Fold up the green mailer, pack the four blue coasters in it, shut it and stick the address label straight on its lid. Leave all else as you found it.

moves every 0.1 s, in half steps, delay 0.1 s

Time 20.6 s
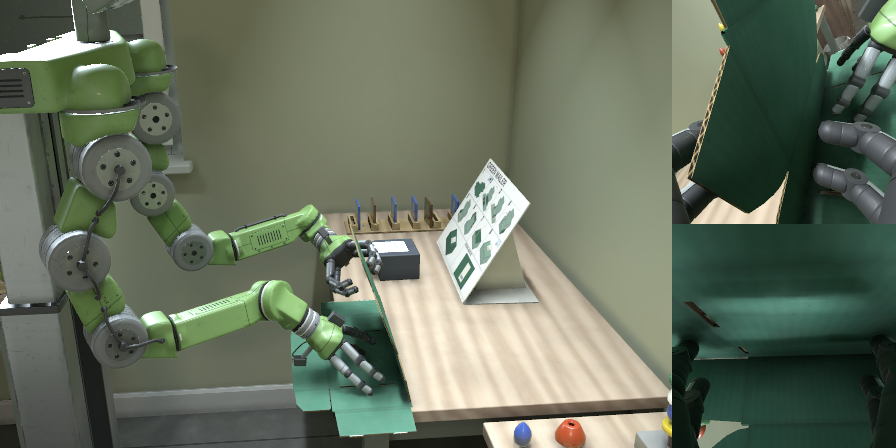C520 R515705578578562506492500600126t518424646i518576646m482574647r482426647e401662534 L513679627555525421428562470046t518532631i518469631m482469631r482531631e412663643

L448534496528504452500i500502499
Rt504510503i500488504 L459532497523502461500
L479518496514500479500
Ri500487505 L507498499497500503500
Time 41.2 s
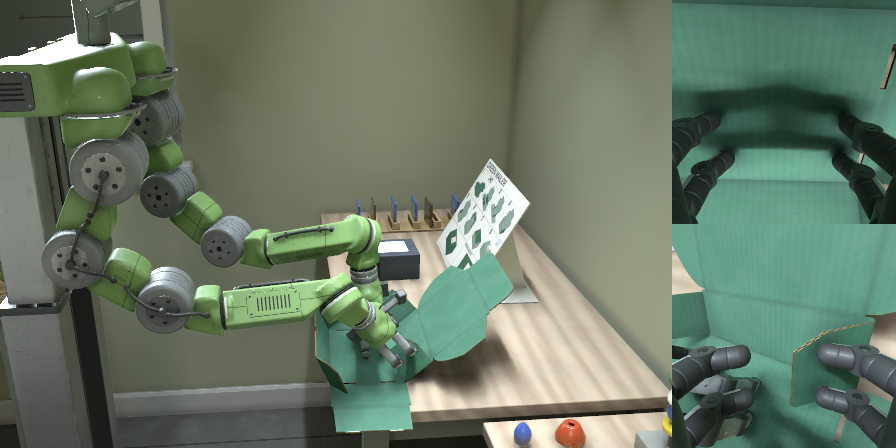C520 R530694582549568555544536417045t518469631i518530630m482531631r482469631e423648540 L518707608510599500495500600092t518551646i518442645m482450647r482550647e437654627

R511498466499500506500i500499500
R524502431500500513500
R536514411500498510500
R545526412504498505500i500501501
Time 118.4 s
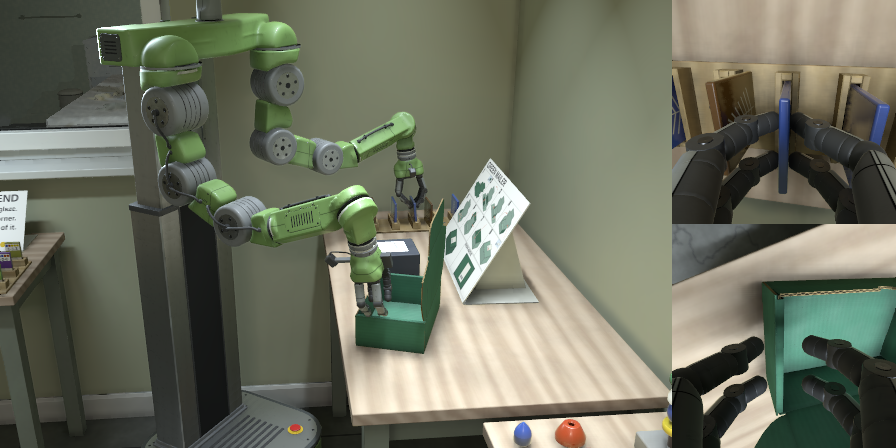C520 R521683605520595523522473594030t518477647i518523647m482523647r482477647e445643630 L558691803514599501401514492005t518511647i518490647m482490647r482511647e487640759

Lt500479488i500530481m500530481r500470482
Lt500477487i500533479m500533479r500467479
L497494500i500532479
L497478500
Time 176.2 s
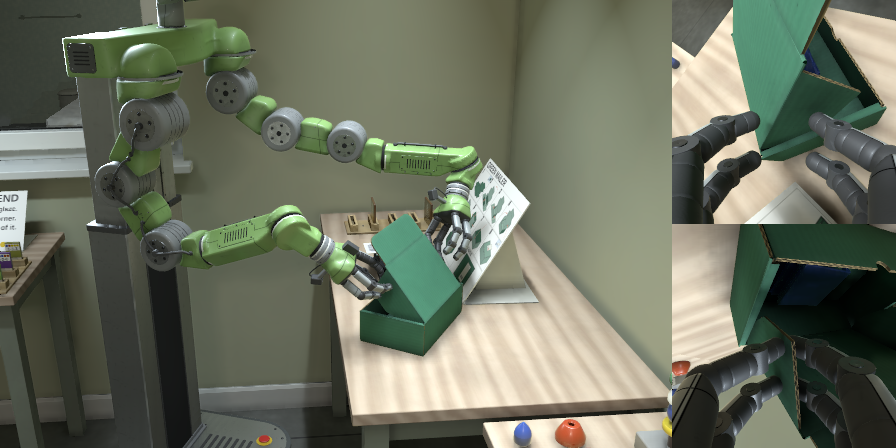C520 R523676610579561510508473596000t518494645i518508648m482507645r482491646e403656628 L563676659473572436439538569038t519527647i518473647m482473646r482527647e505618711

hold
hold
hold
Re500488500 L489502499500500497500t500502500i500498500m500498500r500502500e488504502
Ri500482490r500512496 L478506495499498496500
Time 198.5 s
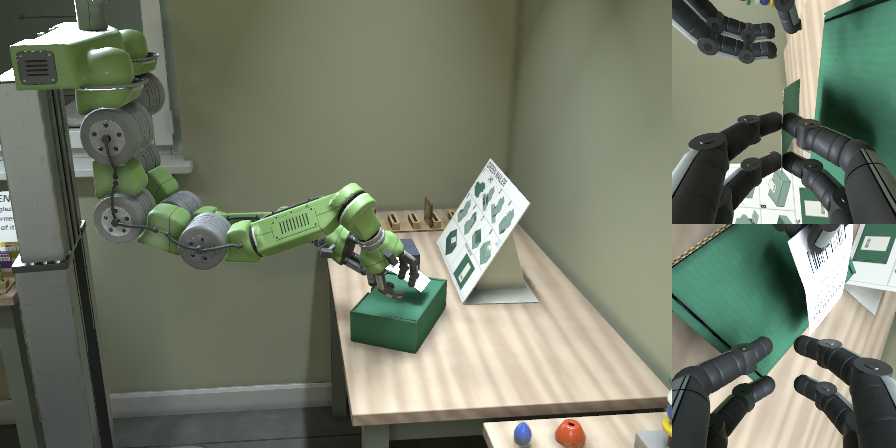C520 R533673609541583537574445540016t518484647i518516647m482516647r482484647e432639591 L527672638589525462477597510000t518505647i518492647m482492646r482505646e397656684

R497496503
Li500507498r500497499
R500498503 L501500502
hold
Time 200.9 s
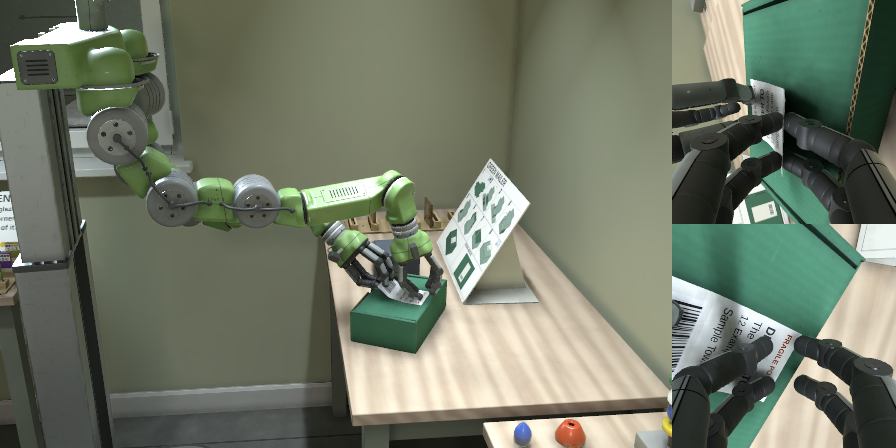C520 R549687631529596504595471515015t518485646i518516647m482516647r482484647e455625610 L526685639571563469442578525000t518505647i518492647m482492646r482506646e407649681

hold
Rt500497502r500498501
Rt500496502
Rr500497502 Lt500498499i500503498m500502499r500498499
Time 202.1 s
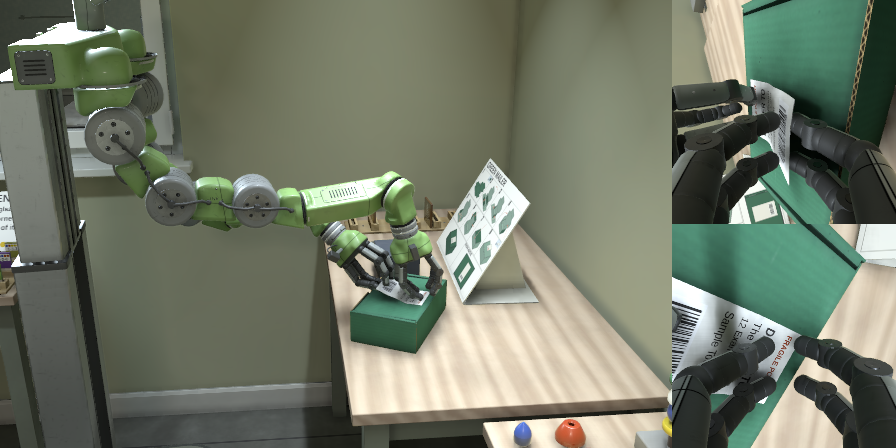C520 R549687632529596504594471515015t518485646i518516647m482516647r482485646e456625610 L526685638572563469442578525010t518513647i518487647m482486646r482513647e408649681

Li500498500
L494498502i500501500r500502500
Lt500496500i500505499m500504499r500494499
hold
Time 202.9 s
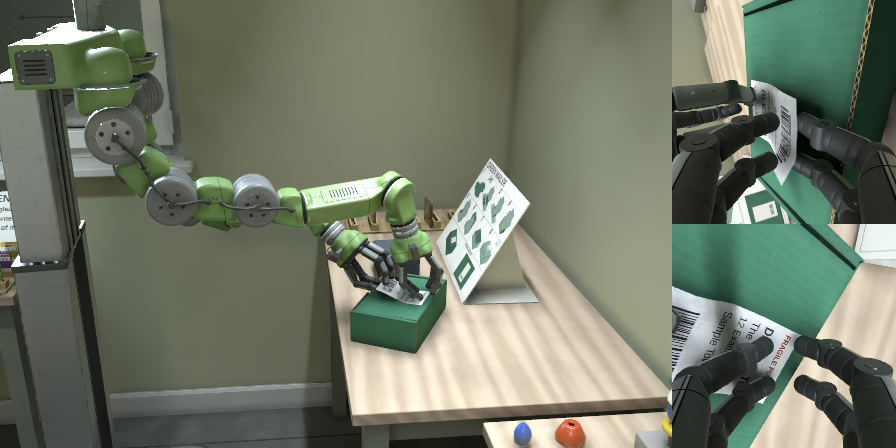C520 R549687632529596504594471515016t519484647i518516647m482516647r482484647e456625610 L526685638572563469442578525009t519515646i518489645m482488645r482512646e407649681

Rr500496501 L436484552502506506500i500501500r500499499
L470464578501516514500i500500501
R495508497r500499500 L511450594501526520500i500499501m500499501r500501500
R497490497r500499500 L531448599502530524500t500502501i500495502m500496502r500506502
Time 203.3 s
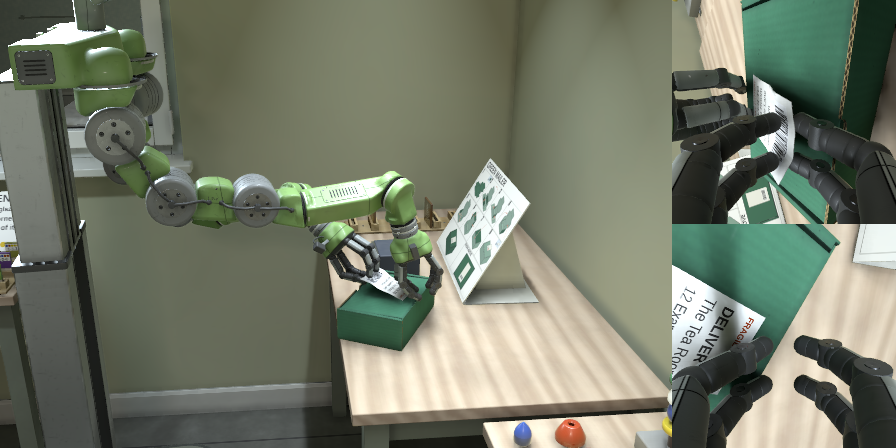C520 R548687632529596505594471515015t519485646i518516647m482516647r482482647e456625610 L518680650566567465440574529007t519513646i518490645m482489645r482511645e404648687

R494476499 L534448599502532524500m500496501r500506502
R484470503r500502500 L530446597502530524500r500506502
R465478511t500503499r500503499 L518454576502524519500t500501500i500498500
R444496520t500505498 L506472542
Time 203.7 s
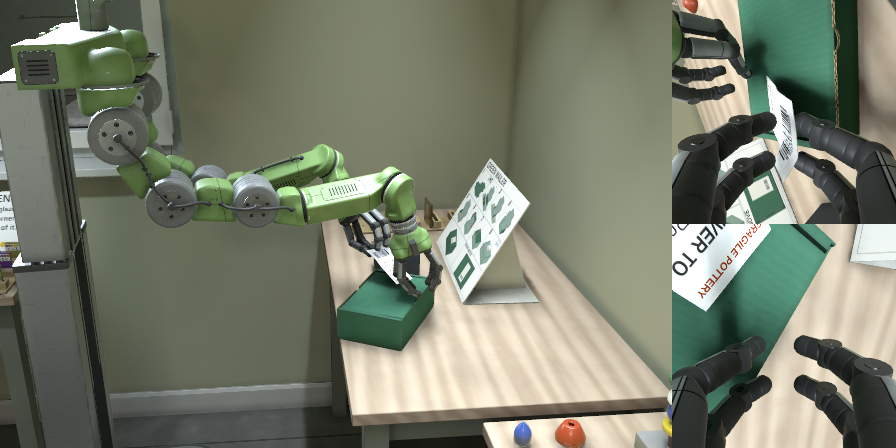C520 R547684632529596504594471515022t519478649i518516647m482516647r482482647e452625610 L524671669545576454436564543013t519515647i518485647m482485646r482517647e421636694

R445516521t500505498 L497492513500504503500r500501500
R466536512t500503499
R490536503 Lr500500499
R499524498 Lr500499499
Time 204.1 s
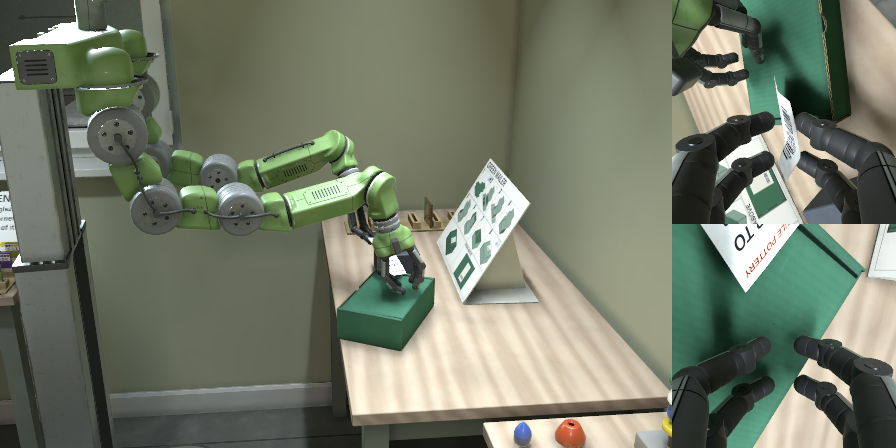C520 R539688636529596504594471515016t518484646i518516647m482516647r482484646e446630610 L524669672541577452436562545014t519515647i518485646m482485646r482518647e423635695

R499504498 Lr500498499
R499484498r500498501e504498499
R494470502t500496502e500496500
R487466506t500498501e494498502 Lr500499500
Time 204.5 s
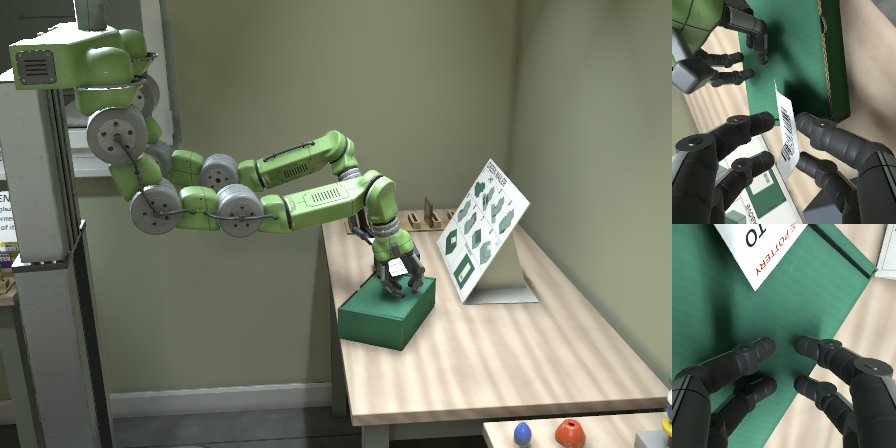C520 R539686636529596504594471515016t518484646i518516647m482516647r482485646e446630610 L525670672541578452436562545014t519515647i518485646m482485646r482517646e423635695

R469480510t500499500 Lr500499500
R454498517t500501500 Lr500499500
R457518517 Lr500499500
R475538510
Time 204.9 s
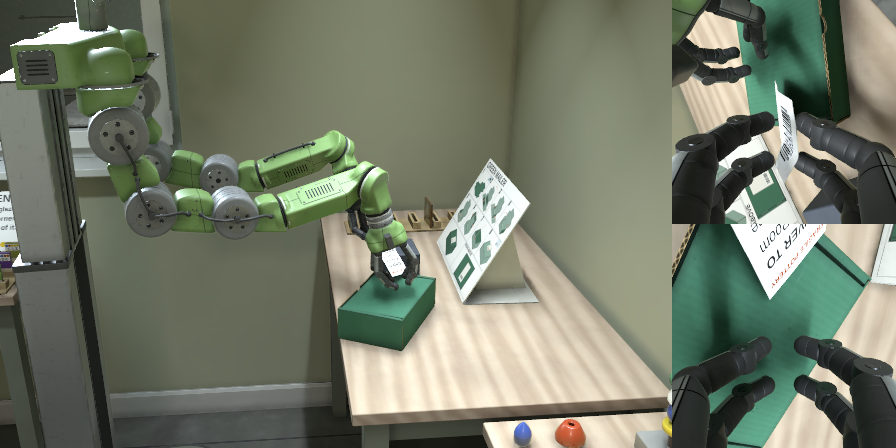C520 R532684638529596504594471515017t518484647i518516647m482516647r482484647e441633611 L524669672541577452436562545014t519515647i518485646m482485646r482516646e423635695

R491538505
R496524501
R496496495
R495464491t500496501
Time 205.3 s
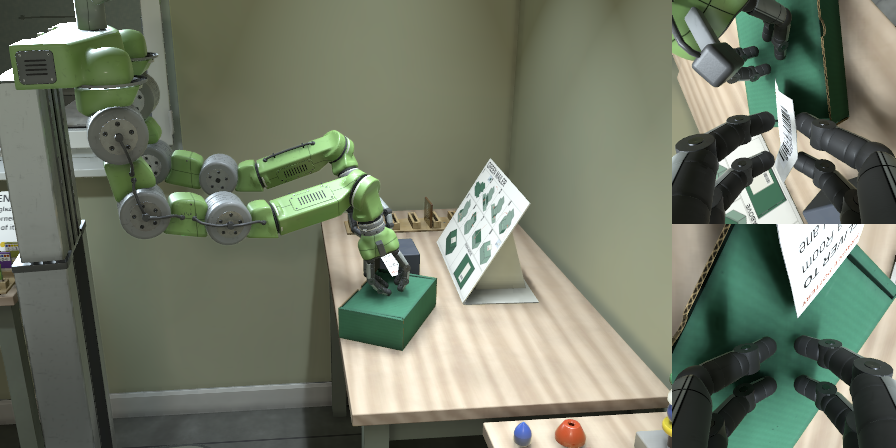C520 R531688639529596504594470515013t518487646i518516647m482516647r482486646e440634611 L524669672541577452436562545014t519515647i518485646m482485646r482515646e423635695

R491438482502496499500t500490501i500505500m500505500r500492501
R476430470506490495500t500488500i500511500m500511500r500489500
R461440455510482490500t500485500i500515500m500516500r500484500 Lt500506500i500494500m500494500r500506501
R448448439513476484500t500489500i500513500r500487500 Lt500512500i500488500m500489500r500514500
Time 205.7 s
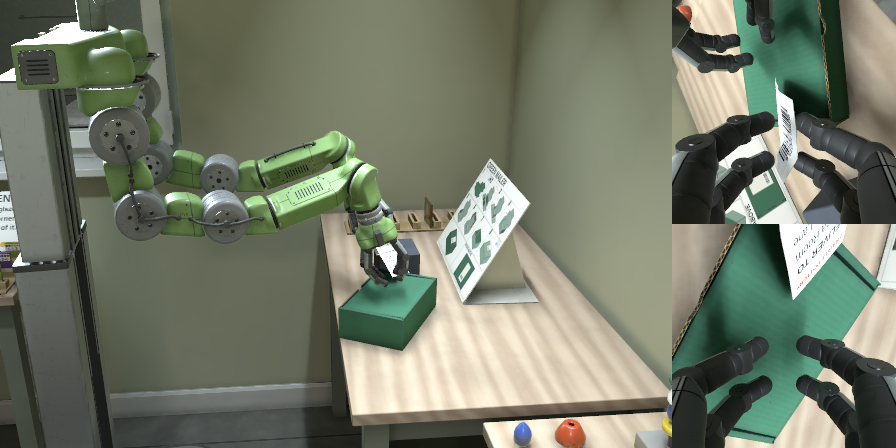C520 R529679636530595506593469518026t518478647i518520647m482520647r482480647e437633608 L525670672541578452436562545014t519515647i518485646m482485646r482515646e423635695

R443456430515470483500t500493500 Lt500516500i500484500m500484500r500522500
R442460428515468483500m500504500 L499498498t500512500i500487500m500487500r500521499
R442460428515466483500 Lt500507500r500517499
R442460428516466482500 Li500496500m500496500
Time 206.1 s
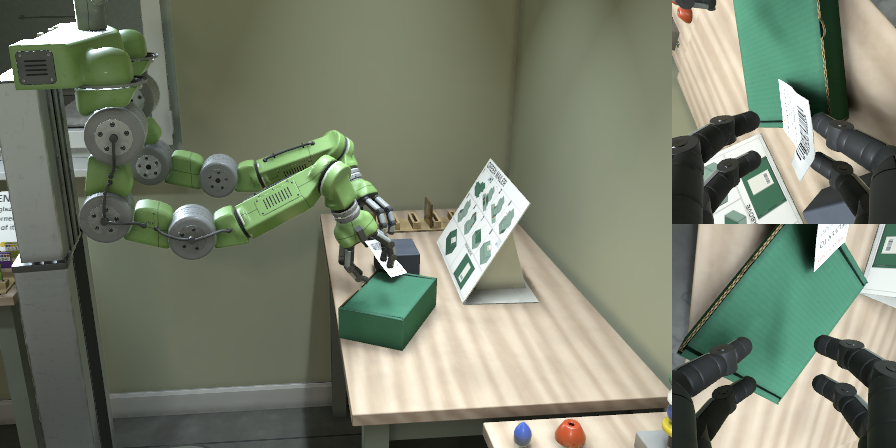C520 R518669624538590522584456531049t518467647i518532647m482532647r482467647e422638598 L524669672541577452436562545043t519530647i518471647m482471646r482534647e423635695

R455468444511474486500
R473482470507486492500 Lr500500499
Lt500497499i500505499m500504499r500497500
Lt500496499i500506499m500506499r500494500
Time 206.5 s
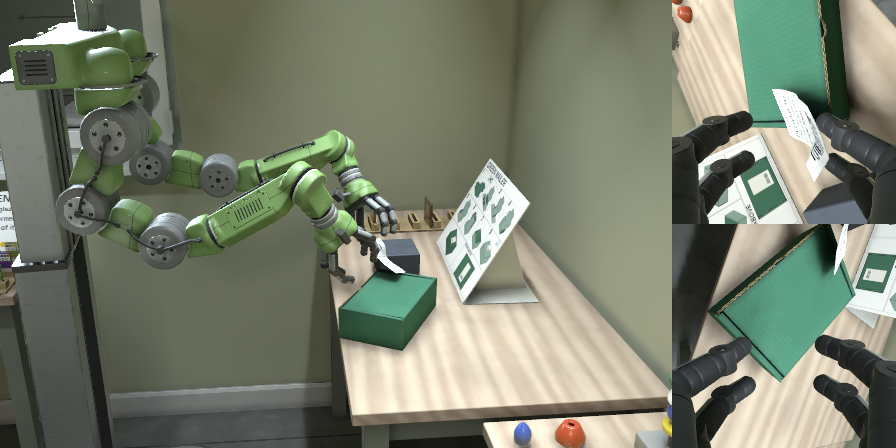C520 R509663613542583536573445541050t518467647i518533647m482533647r482467647e412640593 L524669672541577452436562545049t519533647i518467647m482467646r482543646e423635695

hold
Lt500497500r500495501
hold
R496500498 L493498498
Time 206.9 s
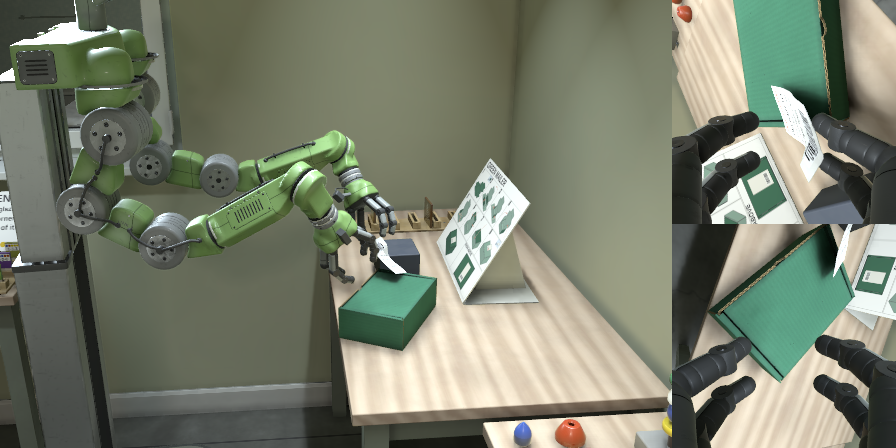C520 R510663613542583537573445541050t518467647i518533647m482533647r482467647e412640593 L525669672541578452436562545040t518528646i518473646m482473646r482536646e423635695

hold
Li500500501m500500501
Lr500501500
hold
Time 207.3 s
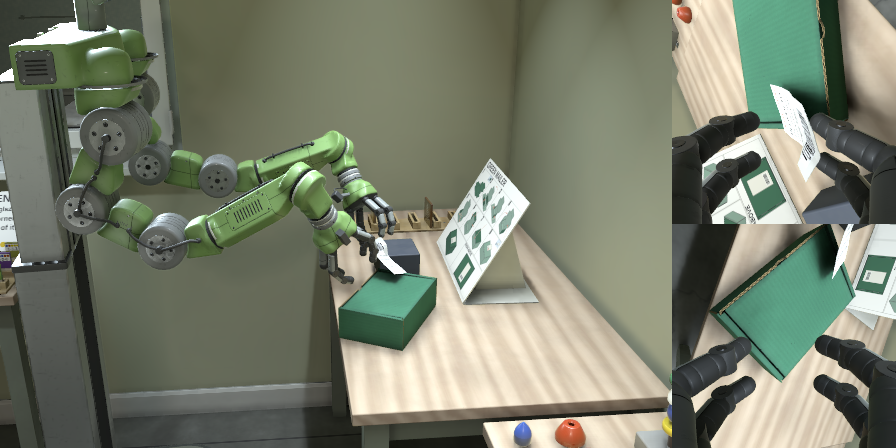C520 R509663613542583537573445541050t518467647i518533647m482533647r482467647e412640593 L524669672541578452436562545039t518528646i518473646m482473646r482535647e422635695

R497498500 L498496501t500498500i500502500m500502500r500499500
L497490500t500497500i500504499m500504499r500497499
L496484501i500504499r500496499
L496482501t500497500i500505499m500504499r500496500
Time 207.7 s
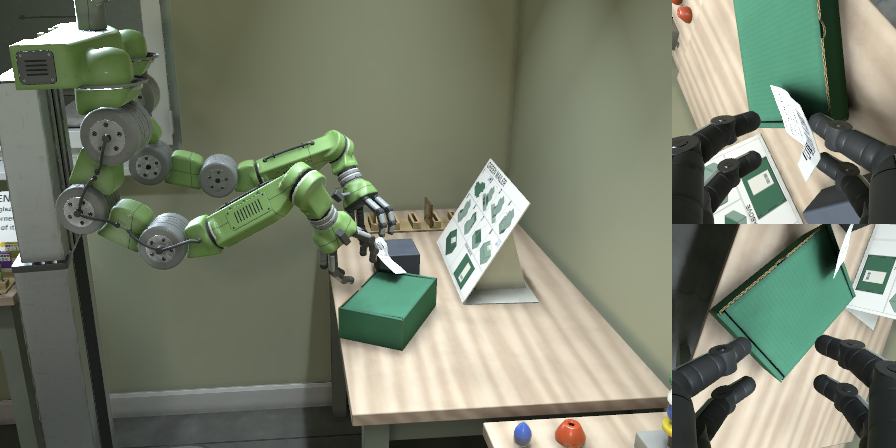C520 R509663613542583537573445541050t518467647i518533647m482533647r482467647e412640593 L524669672541578452436562545036t518526646i518474646m482474646r482535646e422635695

L496482501t500497500m500504500r500496500
L496486498i500503500
L498488494499498498500t500497500i500503500m500503500r500497500
L499490493499498496500i500503500m500503500r500497500
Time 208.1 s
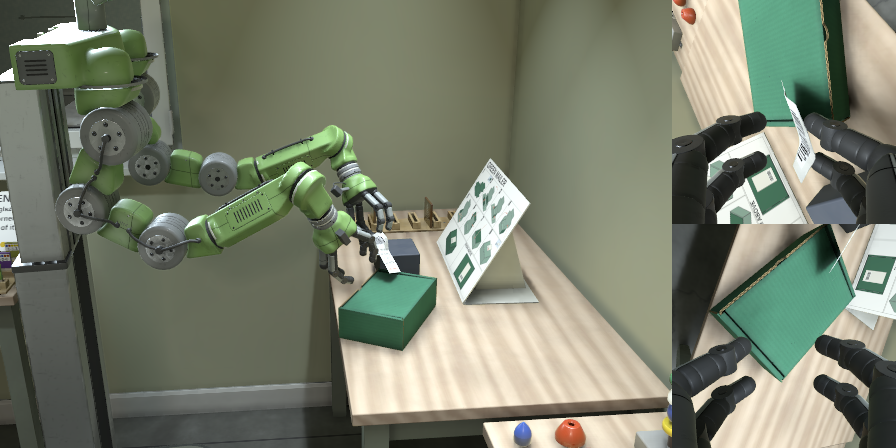C520 R509663613542583537573445541050t518467647i518533647m482533647r482467647e412640593 L523665671541578452436562545027t518522646i518479645m482479646r482530646e422634695

L499490493499498496500t500497500i500503500m500503500r500497500
L497492493499498496500i500503500m500503500r500497500
L497492493t500497500i500503500m500503500r500497500
L497494497499500498500i500503500r500497500
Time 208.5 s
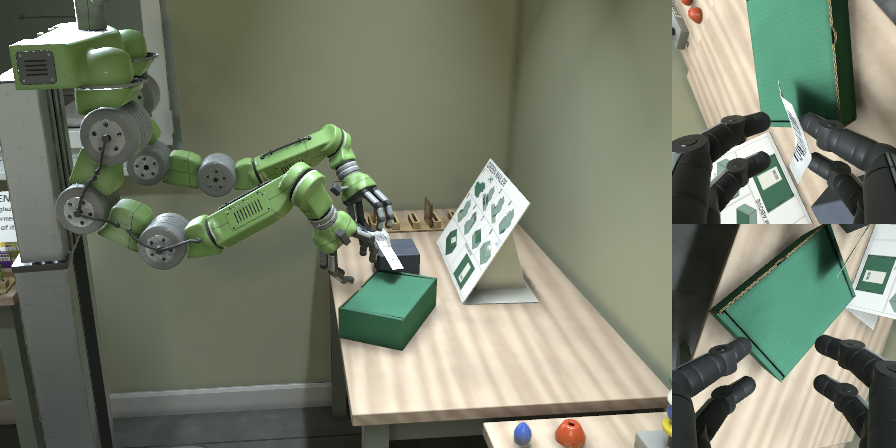C520 R509663613542583537573445541050t518467647i518533647m482533647r482467647e412640593 L524664670544576452437564544021t519519646i518482645m482482646r482527646e421635694

Lt500497500m500503500r500497500
Li500503500
L497500500t500498500m500503500r500497500
Lt500498500i500503500
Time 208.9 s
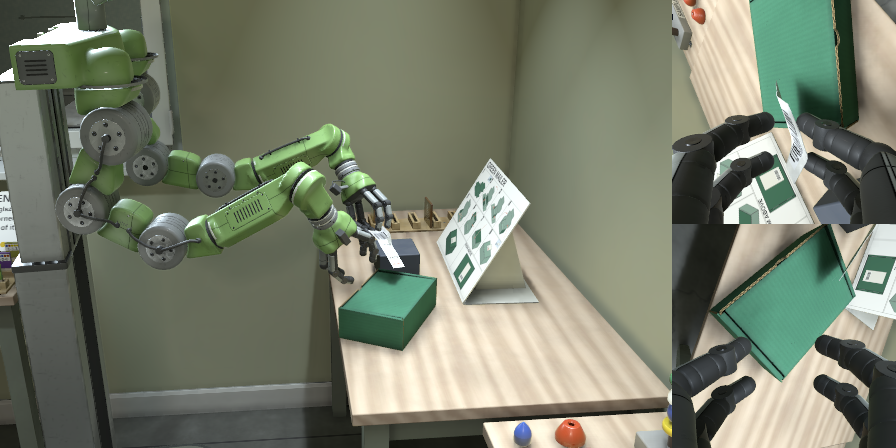C520 R509663613542583537573445541050t518467647i518533647m482533647r482467647e412640593 L524663670545576452437565544016t519516646i518485645m482485646r482524646e421635694

R503500500t500503500i500497500m500497500r500503500 L497500497500498497500t500498499m500503499r500497499
R521510501t500509500i500491500m500491500r500509500 L495500481494492487500t500497499i500503499
R540522501500502500500t500512500i500488500m500488500r500512500 L491504464490488475500t500498500
R551530503t500513500i500487500m500488500r500512500 L489508452486484467500r500499500
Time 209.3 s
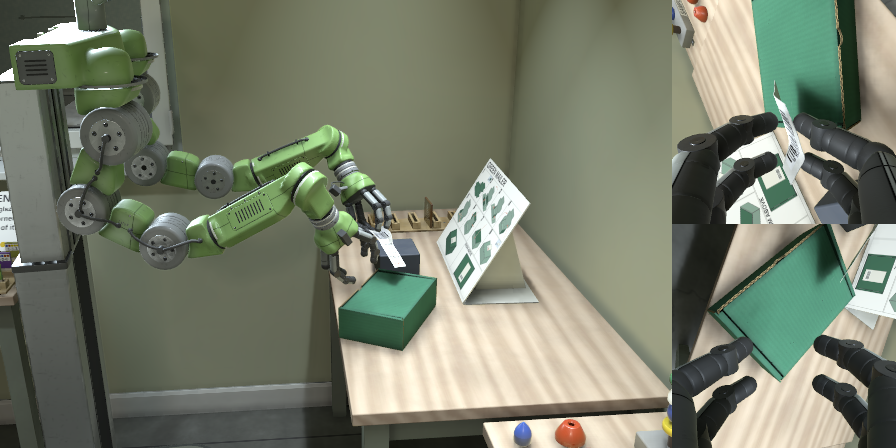C520 R511664613542583537573445541045t518470647i518530647m482530647r482470647e413640593 L524663668548573452439567541010t519514645i518488645m482488645r482521645e419637694

R554530503t500502499i500497499m500497499r500503499e547510501 L491508451485484466500i500501500m500501500e456532490
R555530502499502498500t500504498i500494498m500494498r500506498 L490512449486484467500t500499500m500502500r500499500
R551526503t500504500i500496500m500496500r500504500 L487516449485482466500i500501500r500498500
R532516502t500504500i500496500m500496500r500504500 L486524444485482466500t500499500
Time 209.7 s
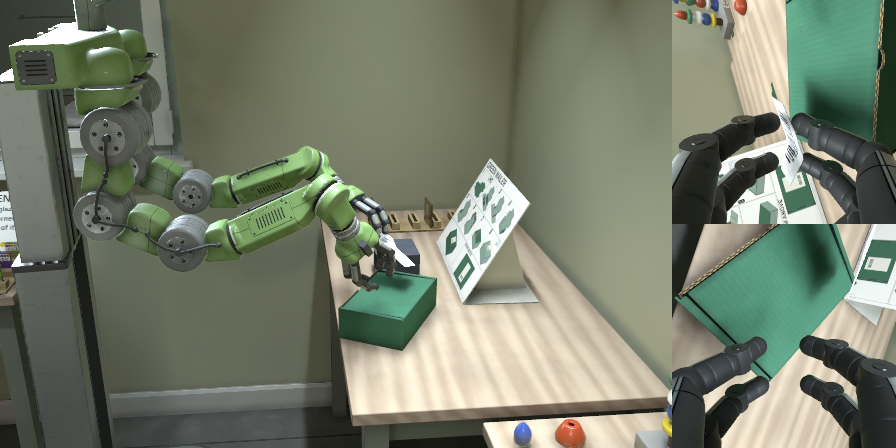C520 R524671613542584536574446540023t518480646i518519646m482520646r482480646e424641593 L523665657570554453453584527007t519513646i518489645m482489645r482520645e401648689

Rt500502500i500497500m500497500r500503500 L487526443485482466500t500499500i500501500m500501500
Rt500501500i500499500m500498500r500502500 L488530440485484466500t500499500i500501500m500501500r500499500
R497498500500502500500t500503499i500496499m500496499r500504499 L487528443486484467500t500499500i500502500
Rt500501501i500500501m500499501r500500501e503498500 L491518464492490478500t500499500m500501500r500499500e482526494
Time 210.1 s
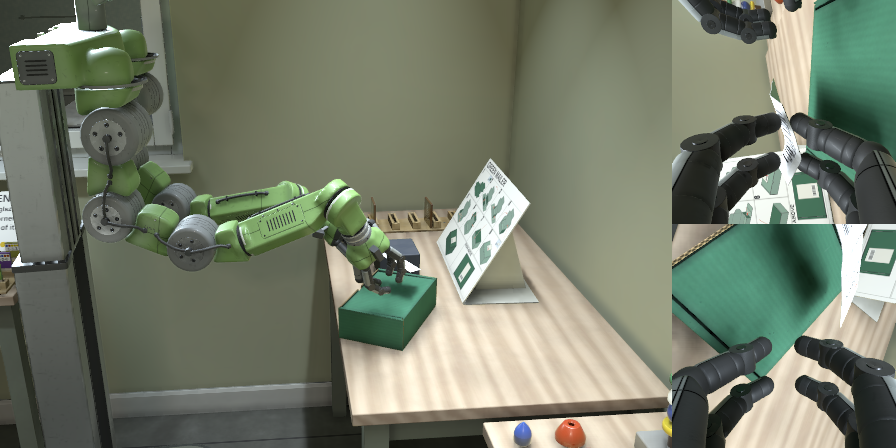C520 R526673613542583536574446540017t518484646i518516646m482516646r482484646e426641593 L521670645585531458472595513005t519511646i518490645m482490645r482518645e391654687

Rt500502499i500496499m500497499r500503499 L496506485t500499500m500501500
Rt500498501i500501501m500501501r500498501 Lt500499500r500499500
Rt500499500r500499500 L498496501497500500500t500499500i500501500m500501500r500499500
Rt500499501 Lt500499500m500501500r500499500
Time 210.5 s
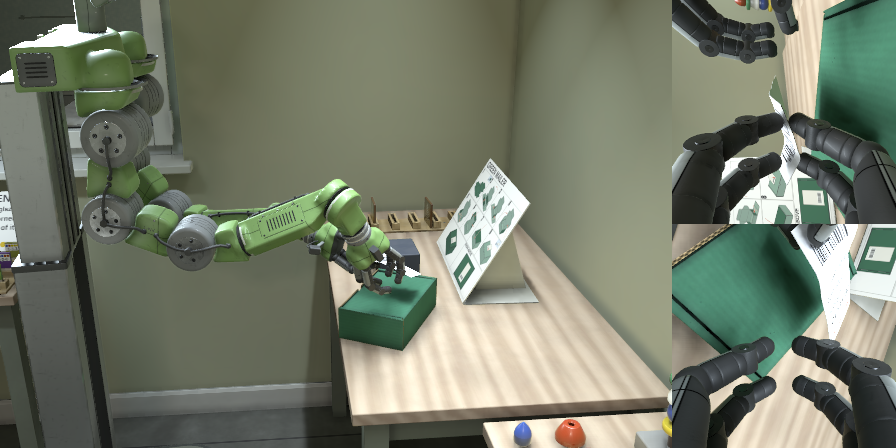C520 R527673613542584535574446540014t518485646i518514646m482515646r482485646e426641593 L521672642588524460478597511003t519510646i518492645m482491645r482517645e390656687

R496498501 Lt500499500r500499500
Ri500501500 L498500501503500500500t500499500i500501500m500501500r500499500
L496510501513500503500t500499500m500501500r500499500
L493520501522498505500i500501500m500502500r500499500
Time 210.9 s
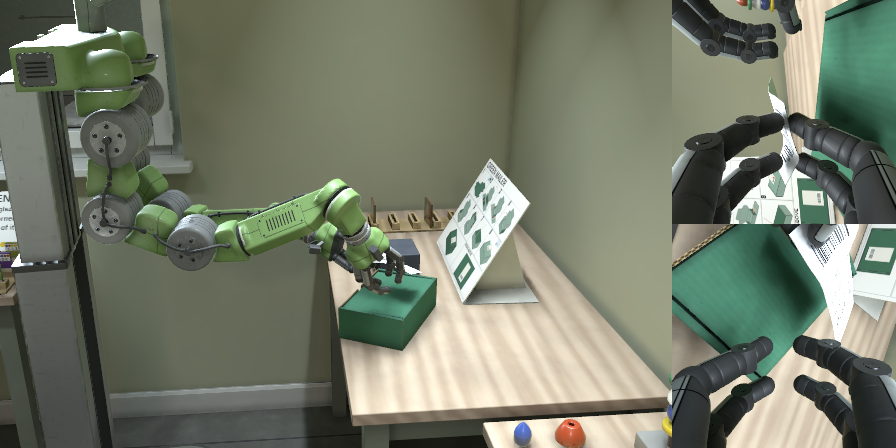C520 R526673613542584535574446540015t518484647i518515647m482515647r482484646e426641593 L521672642588524460478597510001t519509646i518492645m482492645r482517645e390656687

L491524502526498507500t500499500r500499500
L493524501525500508500i500502500r500499500
L494526499522502511500t500498500r500499500
R501500504498502501500 L499524498519504513500m500501500r500499500
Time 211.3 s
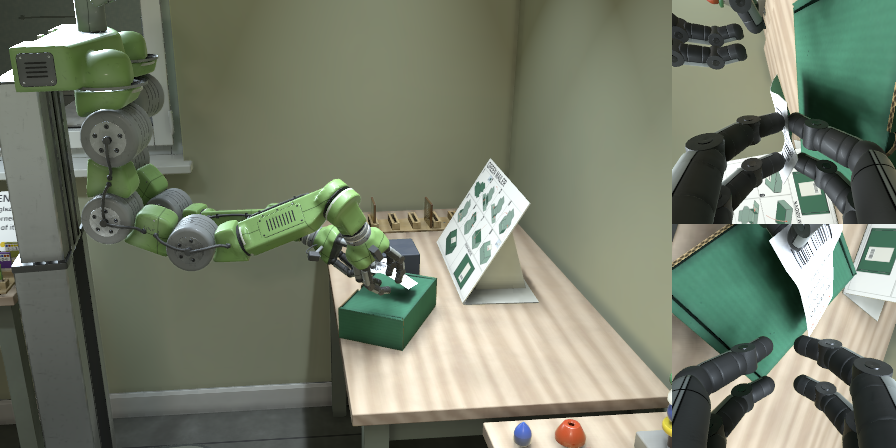C520 R526673613542584535574446540016t518484647i518516647m482515647r482484646e426641593 L519678642587536466473592528000t519509646i518493645m482494645r482515645e391655686

R519510526493514508500 L500518500514504514500r500499500
R536518551487528516500 L500514500510502515500t500498499i500502499m500501500r500498500
R547522568484536521500 L501512502507500518500i500503499m500501500
R547522570482538522500 L501510502508500519500m500501500
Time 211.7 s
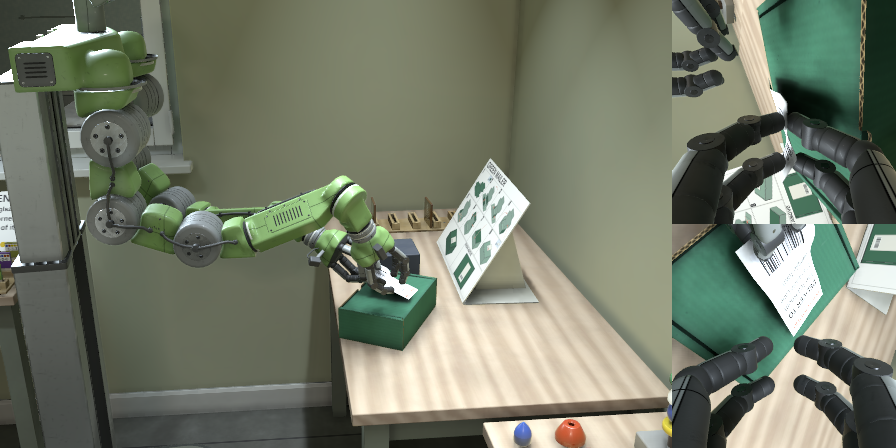C520 R531676619539588525583454533016t518484647i518516647m482515647r482484646e434637598 L519682642582547468464586537000t519508646i518493645m482494645r482514645e395653685

R547522570481538521500 L501506502508500522500
R543520563482536519500 L500506500508500522500
R526510541489524512500 L499500498506500513500
R508500517495510504500 L499500498502500506500
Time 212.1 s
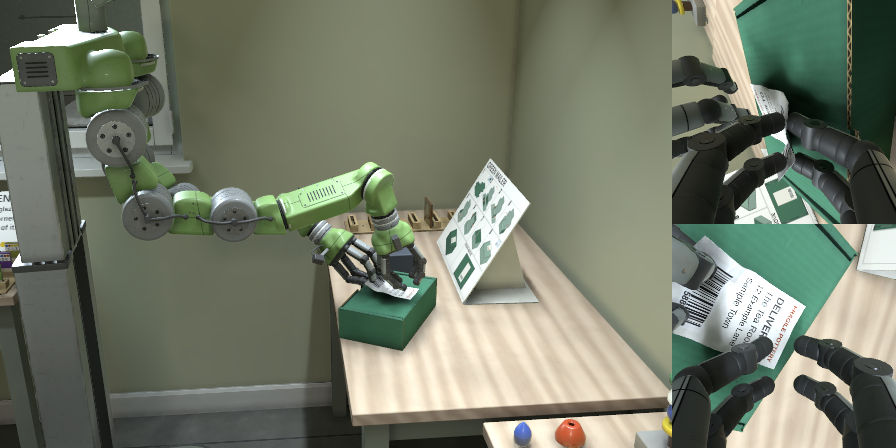C520 R540680631530595507594469517016t518484647i518516647m482515647r482484646e446629607 L520684642575559471454579540000t519508646i518493645m482495645r482513645e399650683

hold
L496496498500500500500
hold
hold
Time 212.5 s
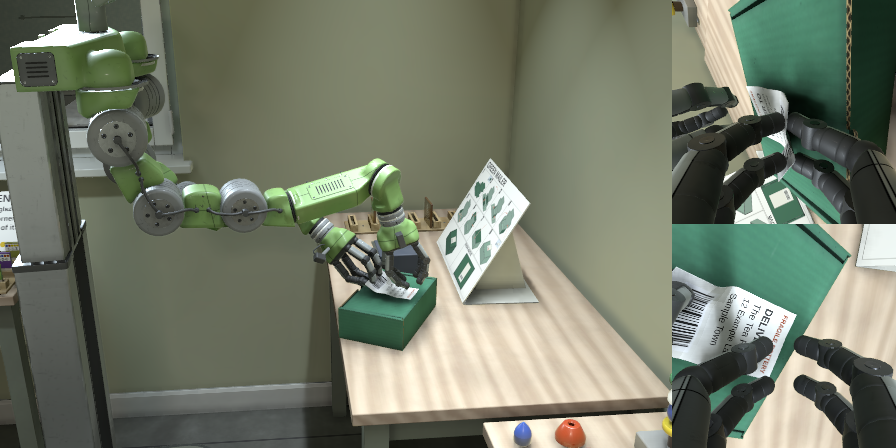C520 R541680633529596504595471513016t518484647i518516647m482515647r482484646e449627609 L520684642574561471452577541000t519508646i518493645m482495645r482513645e400650683

L501500502
R500500503 L501500502
L500500500
R497498500
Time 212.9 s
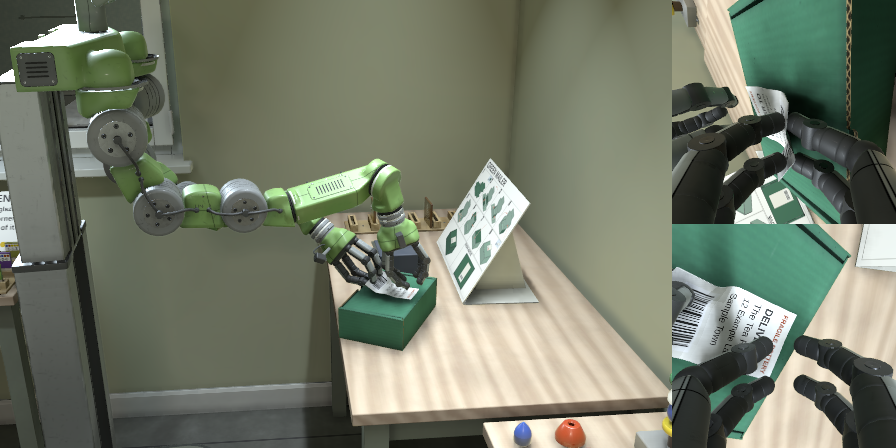C520 R542681633529596504595471513016t518484647i518516647m482515647r482484646e449627610 L520684642573562471451577541000t519508646i518493645m482495645r482513645e400650683

hold
hold
L495490504496504488500
L492484506492508481500
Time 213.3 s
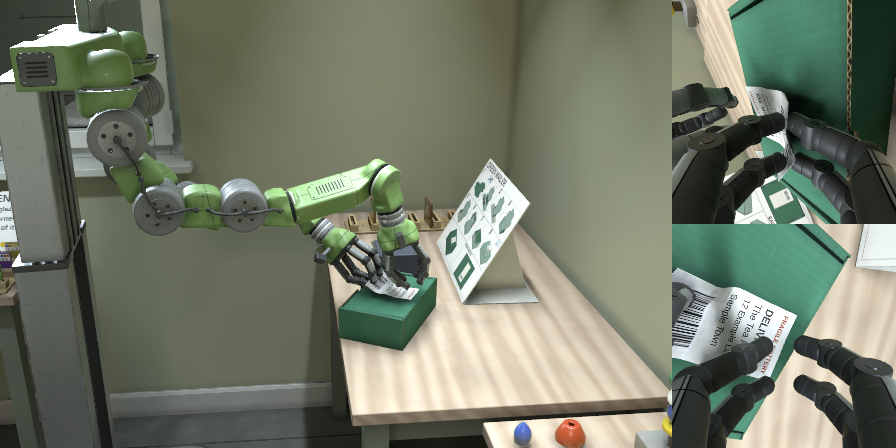C520 R541681633529596504595471513016t518484647i518516647m482515647r482484646e449627610 L520684642573561471452577541000t519508646i518493645m482495645r482513645e400650683

L492488506494510487500
L497496503500508497500
L500508500505506509500
L502514499507502515500
